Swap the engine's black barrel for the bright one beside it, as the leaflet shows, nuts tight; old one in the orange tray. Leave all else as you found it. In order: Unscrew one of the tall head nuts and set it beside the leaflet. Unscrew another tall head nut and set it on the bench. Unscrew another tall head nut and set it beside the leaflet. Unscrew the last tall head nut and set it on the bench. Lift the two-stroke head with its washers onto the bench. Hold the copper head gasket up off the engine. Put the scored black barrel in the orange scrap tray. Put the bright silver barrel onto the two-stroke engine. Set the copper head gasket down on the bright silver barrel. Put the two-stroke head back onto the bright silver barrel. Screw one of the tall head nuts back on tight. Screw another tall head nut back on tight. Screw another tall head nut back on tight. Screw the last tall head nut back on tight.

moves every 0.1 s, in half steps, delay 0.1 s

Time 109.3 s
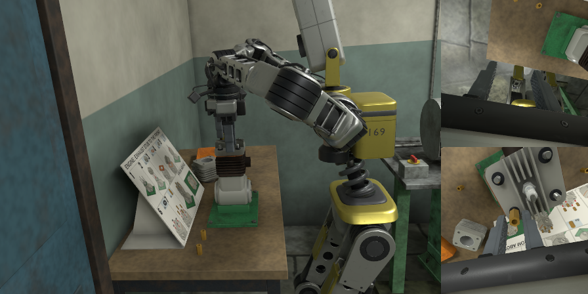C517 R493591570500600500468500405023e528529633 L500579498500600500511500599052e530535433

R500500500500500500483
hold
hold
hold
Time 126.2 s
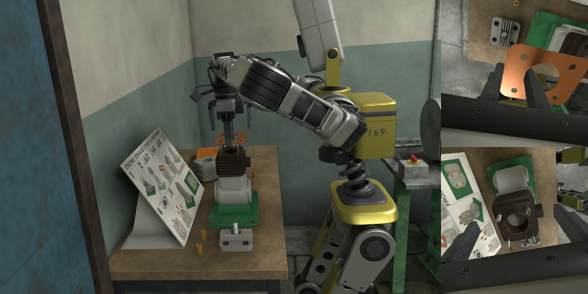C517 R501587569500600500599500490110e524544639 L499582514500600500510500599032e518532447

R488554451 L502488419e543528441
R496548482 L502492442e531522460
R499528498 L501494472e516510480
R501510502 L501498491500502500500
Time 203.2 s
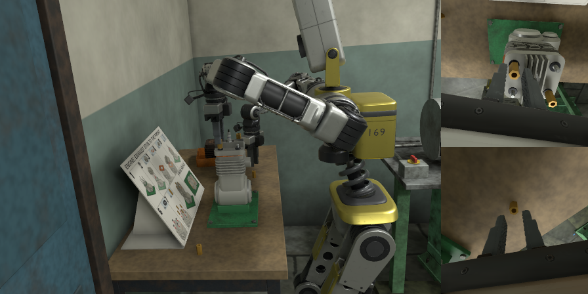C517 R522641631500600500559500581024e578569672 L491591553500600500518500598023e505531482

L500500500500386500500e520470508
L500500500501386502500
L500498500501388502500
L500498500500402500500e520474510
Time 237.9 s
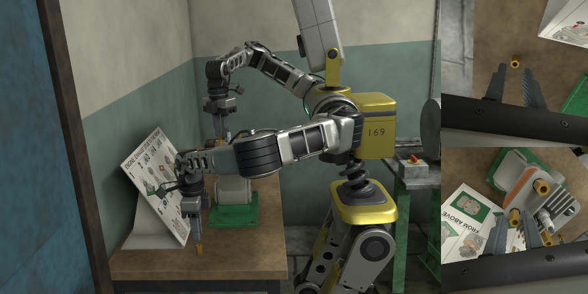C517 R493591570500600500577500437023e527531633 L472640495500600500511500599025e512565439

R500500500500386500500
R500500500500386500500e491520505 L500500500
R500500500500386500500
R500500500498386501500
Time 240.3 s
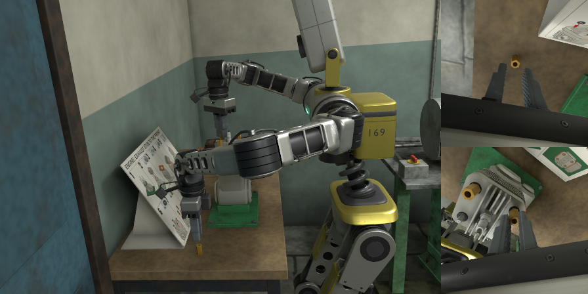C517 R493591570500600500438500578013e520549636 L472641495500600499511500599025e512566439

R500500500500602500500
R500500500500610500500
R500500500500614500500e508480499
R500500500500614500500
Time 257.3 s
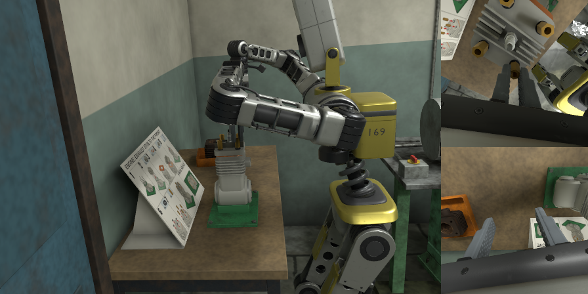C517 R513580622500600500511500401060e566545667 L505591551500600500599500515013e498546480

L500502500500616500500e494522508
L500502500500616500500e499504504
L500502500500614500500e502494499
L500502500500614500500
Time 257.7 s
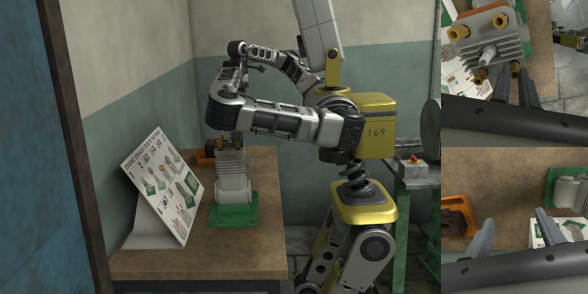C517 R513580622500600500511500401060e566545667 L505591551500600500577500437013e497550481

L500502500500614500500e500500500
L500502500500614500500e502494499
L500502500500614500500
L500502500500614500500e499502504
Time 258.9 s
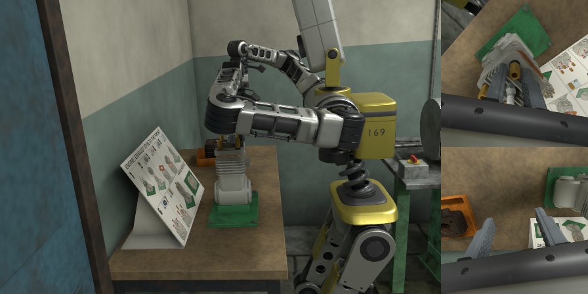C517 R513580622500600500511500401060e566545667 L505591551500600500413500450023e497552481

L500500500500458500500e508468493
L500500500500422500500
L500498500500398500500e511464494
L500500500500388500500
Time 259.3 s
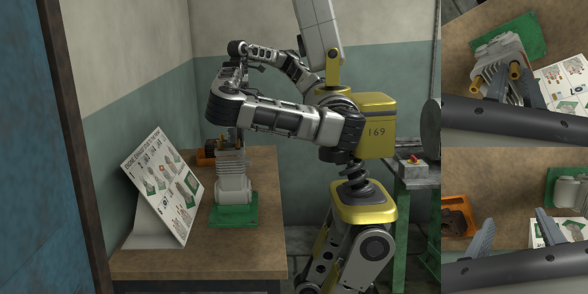C517 R513580622500600500511500401060e566545667 L505591551500600500439500421023e498548480

L498500501500386500500e511470496
L500500500500386500500
L500498500500386500500
L500500500500386500500e512472498
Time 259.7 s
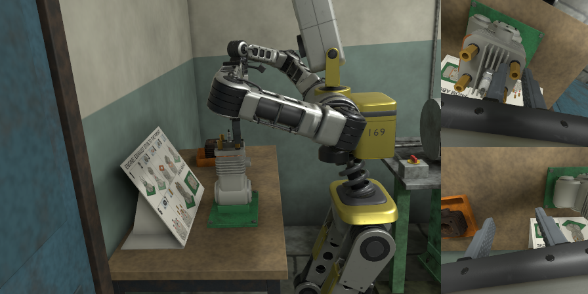C517 R513580622500600500511500401060e566545667 L505591551500600500517500402023e500542480

L500500500500386500500e508480499
L500500500500386500500
L500500500500386500500
L500500500500384500500e515470501
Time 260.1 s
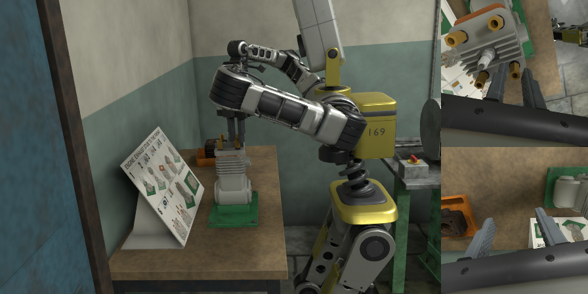C517 R513580622500600500511500401060e566545667 L505591551500600500585500447023e502538479

L500500500500386500500
L500500500500386500500e520466502
L500500500500386500500
L500498500500386500500
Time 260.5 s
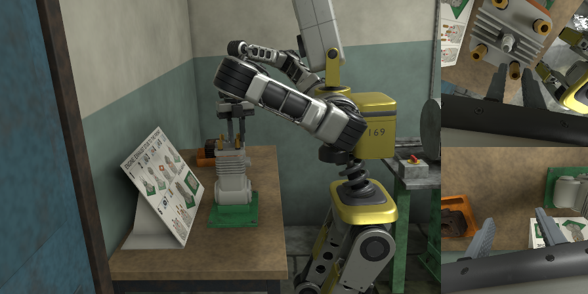C517 R513580622500600500511500401060e566545667 L505591551499600500593501537023e506530480

L500500500500386500500e521466506
L500500500500386500500
L500500500500386500500e528464507
L500500500500386500500
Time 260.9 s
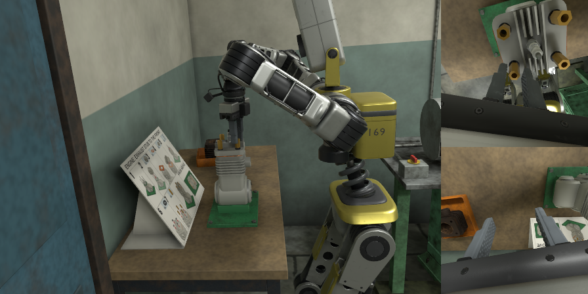C517 R513580622500600500511500401060e566545667 L505591551500600500544501590023e510524480

L500498500500386500500e531464511
L500500500500386500500
L500500500500386500500e532464514
L500500500500388500500
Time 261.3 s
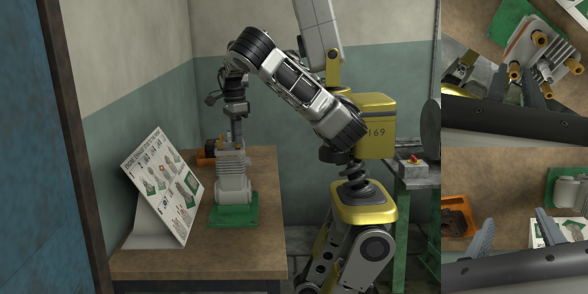C517 R513580622500600500511500401060e566545667 L505591551500600499463501593023e516517483

L500500500501402502500
L502500499500424500500
L502500499500458500500
L500500500500484500500
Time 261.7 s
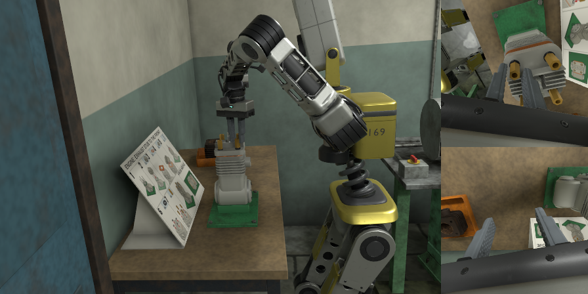C517 R513580622500600500511500401060e566545667 L505591551500600500414500552023e522511486

L500500500500498500500
hold
L500500500500502500483
hold
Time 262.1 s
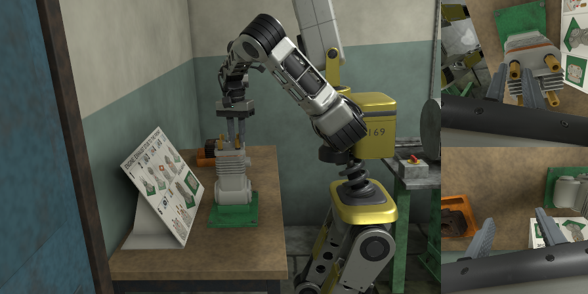C517 R513580622500600500511500401060e566545667 L505591551500600500413500549023e522511486

hold
L500500500
L500500500500506500500
L500500500500540500500
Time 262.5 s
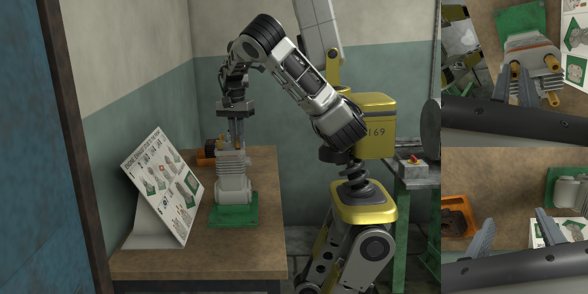C517 R513580622500600500511500401060e566545667 L505591551500600500413500550013e522511486

L500500500500578500500
L500500500500602500500
L500500500500610500500e467534484
L500500500500614500500
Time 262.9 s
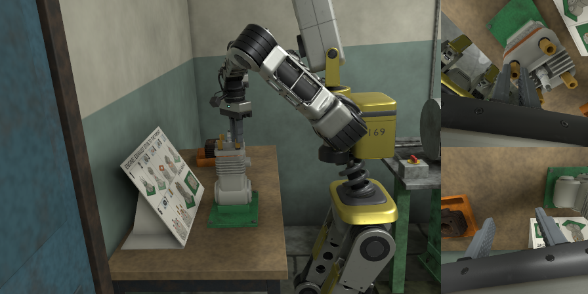C517 R513580622500600500511500401060e566545667 L505591551499600500455500589013e517516483

L500500500500614500500e471534489
L500500500499614498500
L500500500499614498500e474534492
L500500500499614498500
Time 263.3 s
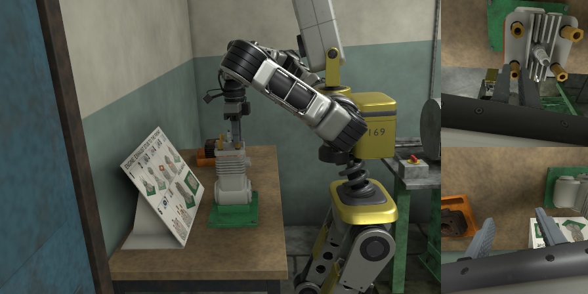C517 R513580622500600500511500401060e566545667 L505591551499600500536501593013e511523481

L500500500500614500500e479532494
L500500500500614500500
L500500500500614500500e480532498
L500500500500614500500
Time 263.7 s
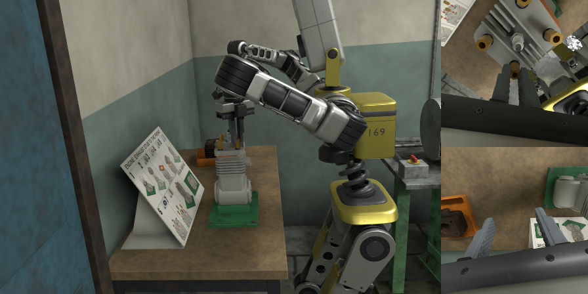C517 R513580622500600500511500401060e566545667 L505591551500600500593500536013e506530479

L500500500499614498500e485528501
L500500500499614498500
L500500500500614500500
L500500500500616500500e488526502
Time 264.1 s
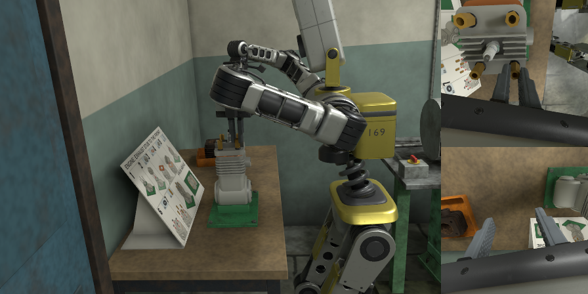C517 R513580622500600500511500401060e566545667 L505591551500600500584500445013e501539479

L500500500500616500500
L500500500500614500500
L500500500500614500500e491526503
L500500500500614500500
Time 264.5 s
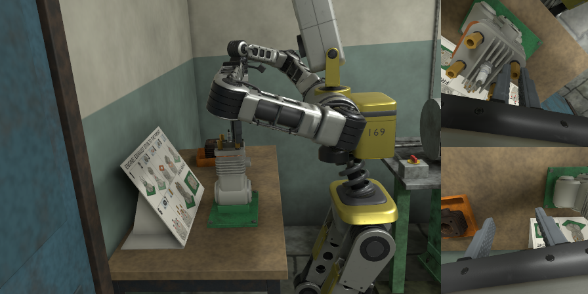C517 R513580622500600500511500401060e566545667 L505591551500600500525500403013e499543480

L500500500500614500500e492522503
L500500500500614500500
L500500500500612500500
L500500500500598500500e495518504
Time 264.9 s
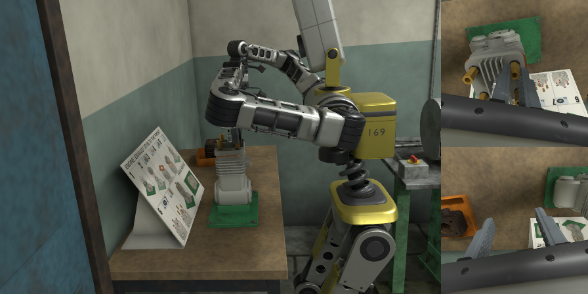C517 R513580622500600500511500401060e566545667 L505591551499600500445500416013e498548481

L500500500499576498510
L500500500499544498500
L500500500500516500500
hold
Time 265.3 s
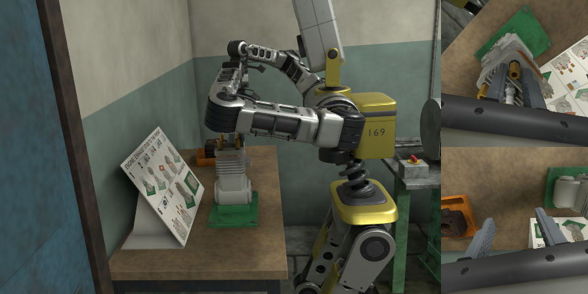C517 R513580622500600500511500401060e566545667 L505591551500600500414500450023e497552481

L500500500500492500500
L500502500500458500500
L500502500500422500500e504482494
L500500500500398500500
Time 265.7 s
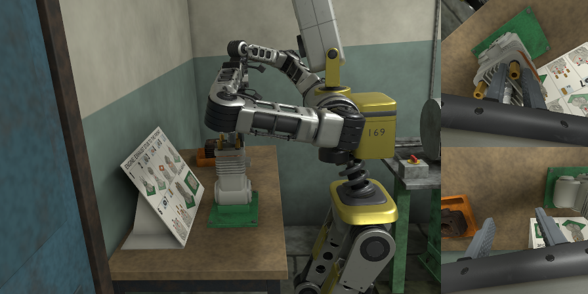C517 R513580622500600500511500401060e566545667 L505592551500600500425500433023e497551481

L500498500500388500500
L500500500500386500500e509474495
L500500500500386500500
L500498500500386500500
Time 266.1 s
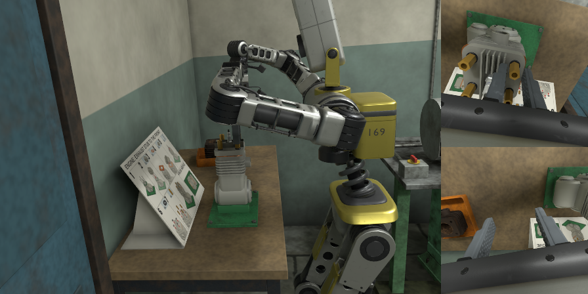C517 R513580622500600500511500401060e566545667 L505592551500600500496500400023e498546480

L500498500500386500500e509474497
L500500500500386500500
L500500500500386500500e512472498
L500500500500386500500
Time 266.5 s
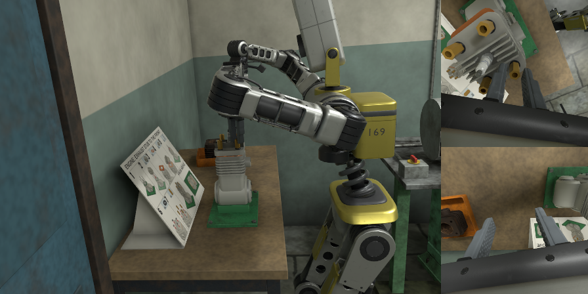C517 R513580622500600500511500401060e566545667 L505591551500600500572500430023e500541479

L500498500500386500500e515468499
L500500500500386500500
L500500500500386500500e518468502
L500500500500386500500
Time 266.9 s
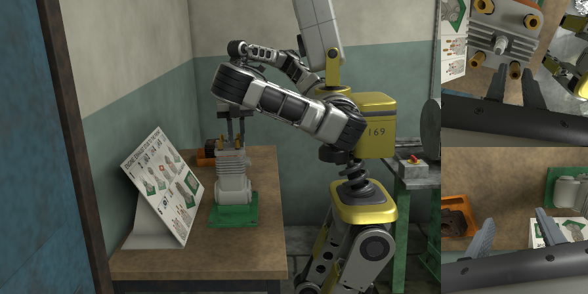C517 R513580622500600500511500401060e566545667 L505591551500600500600500507023e503535479

L500498500500386500500e520466504
L502500499500386500500
L500500500500384500500
L500500500500386500500e523466507
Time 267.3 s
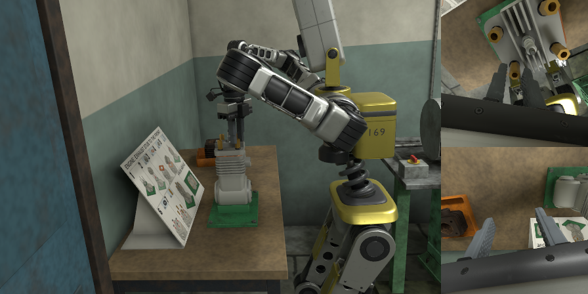C517 R513580622500600500511500401060e566545667 L505591551500600500562500579023e507528480

L500498500500386500500
L500498500500386500500e528462509
L500500500500386500500
L501500502500386500500e532464514
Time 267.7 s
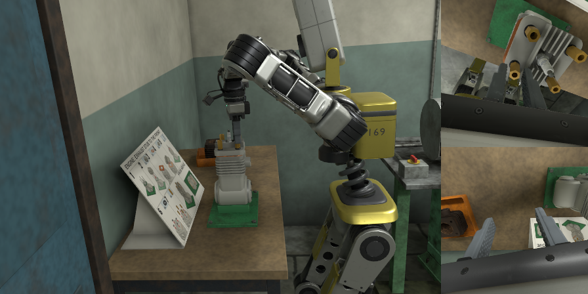C517 R513580622500600500511500401060e566545667 L505591551500600499473500596023e514519482

L501500502500388500500
L500498500501404502500
L499500498500424500500e527476512
L500500500500456500500
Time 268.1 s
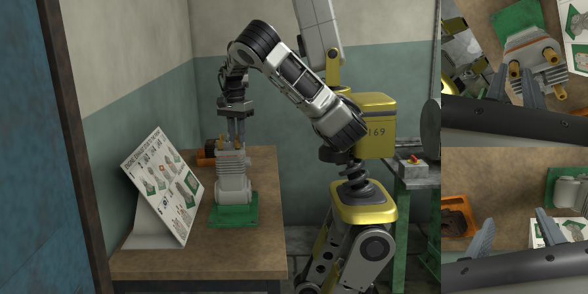C517 R513580622500600500511500401060e566545667 L505591551500600500420500560023e519514484

hold
L500500500
hold
hold
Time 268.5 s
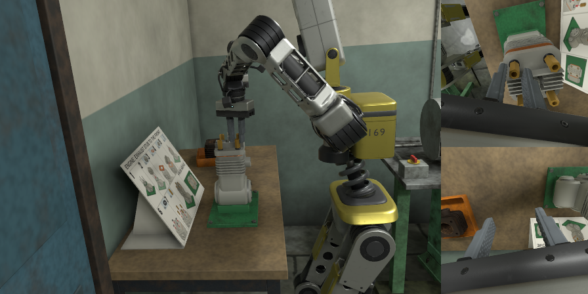C517 R513580622500600500511500401060e566545667 L505591551500600500413500549023e521512486

L500500500500500500500
L500500500500500500483
hold
hold
hold
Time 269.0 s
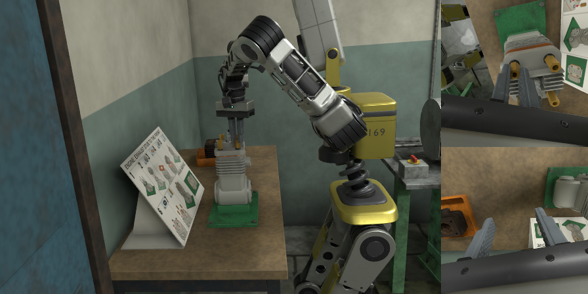C517 R513580622500600500511500401060e566545667 L505591551500600500413500550013e521512486

L500500500500522500500
L500500500500560500500
L500500500500592500500
L500500500500608500500e467532484
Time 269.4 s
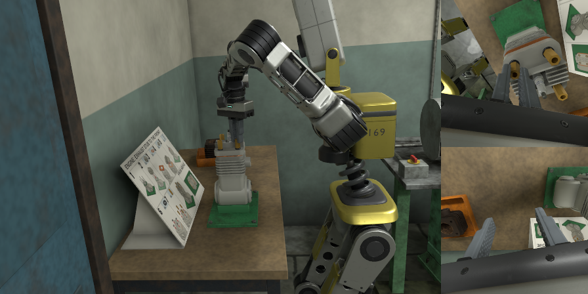C517 R513580622500600500511500401060e566545667 L505591551500600500431500572013e519514484

L500500500499612498500
L500500500499614498500e470534487
L500500500501614497500
L500500500500614500500e473534490
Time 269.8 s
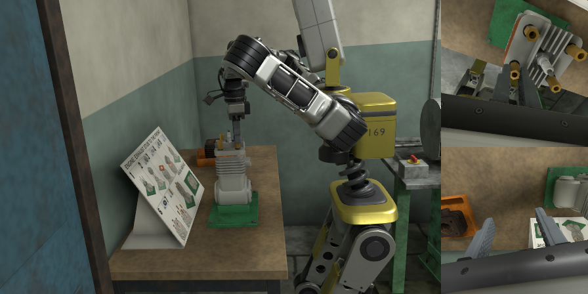C517 R513580622500600500511500401060e566545667 L505591551500600499506501600013e512521481

L500500500500614500500
L500500500500614500500e479532494
L500500500500614500500
L500500500499614498500e482532498
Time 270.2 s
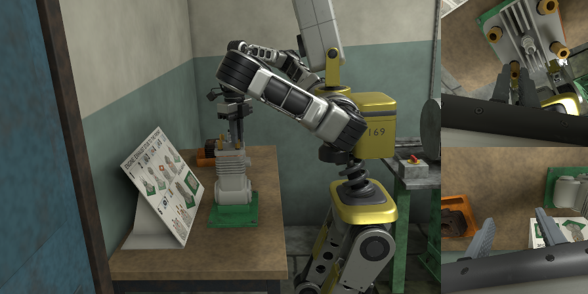C517 R513580622500600500511500401060e566545667 L505591551499600500578501563013e507528480

L500500500499614498500
L500500500500614500500e483530499
L500500500500614500500
L500500500500614500500e485530501
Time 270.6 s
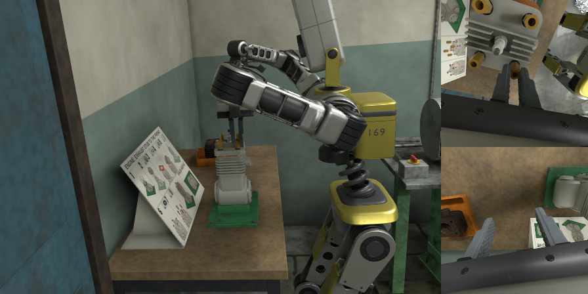C517 R513579622500600500511500401060e566545667 L505591551500600500599500484013e503535479

L500500500500614500500
L500500500500616500500e490524501
L500500500500616500500
L500500500500614500500
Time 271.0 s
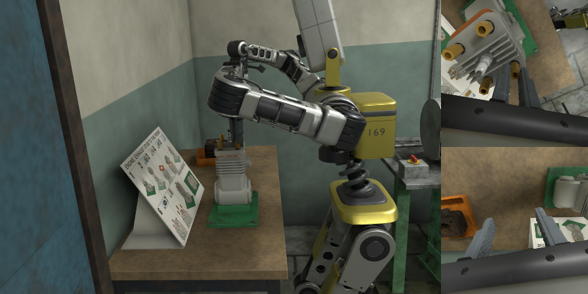C517 R513580622500600500511500401060e566545667 L505591551500600500554500416013e500541479

L500500500500614500500e491524505
L500500500500614500500
L500500500500614500500
L500500500500614500500e494522506
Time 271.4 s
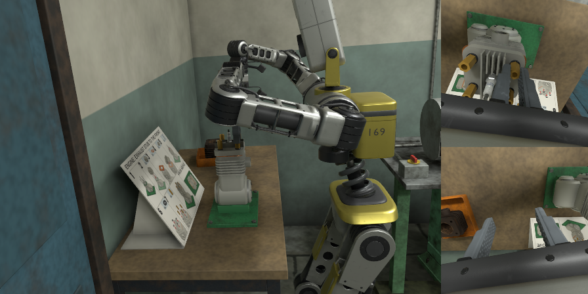C517 R513580622500600500511500401060e566545667 L505591551500600500474500403013e498547480

L500500500500606500500
L500500500500588500500
L500500500500560500510
L500500500500528500500
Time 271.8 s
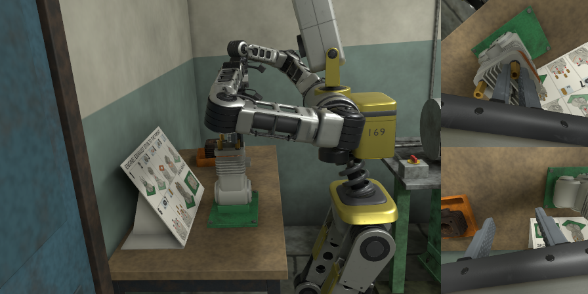C517 R513580622500600500511500401060e566545667 L505591551500600500418500443013e497552481

hold
hold
L500500500500478500500
L500500500500440500500e505482496
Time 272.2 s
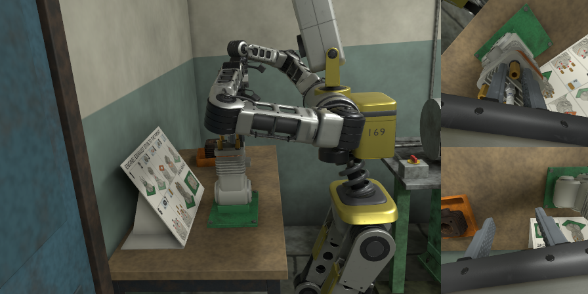C517 R513580622500600500511500401060e566545667 L505591551500600500415500448023e497552481

L500500500500408500500
L500500500500392500500
L500500500500386500500e507476496
L500500500500386500500
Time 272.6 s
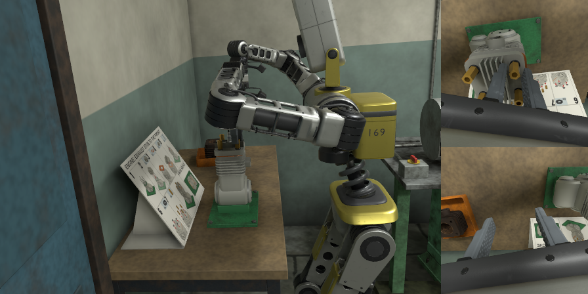C517 R513580622500600500511500401060e566545667 L505592551499600500466500406023e498549481

L500498500500386500500e509472497
L500500500500386500500
L500500500500386500500e511472496
L500500500500386500500
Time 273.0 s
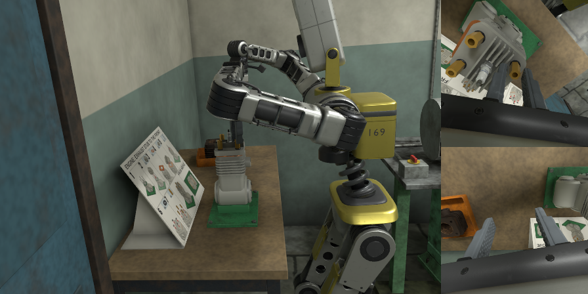C517 R513580622500600500511500401060e566545667 L505592551499600500547500412023e499543480

L500498500500386500500
L500498500500386500500e512470498
L500500500500386500500
L500500500500386500500e516468499
